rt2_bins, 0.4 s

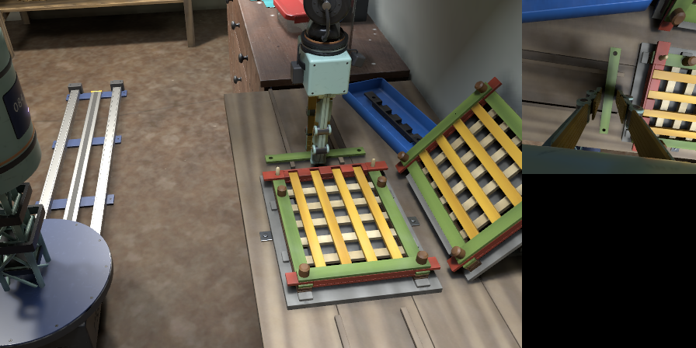R 806 -222 20, 0 0 -100, 0 -100 0, 38. Camera 563 -1142 706, 10 77 -63, 99 -13 -1

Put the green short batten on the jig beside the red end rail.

0 128 128 128 128 128 128 255
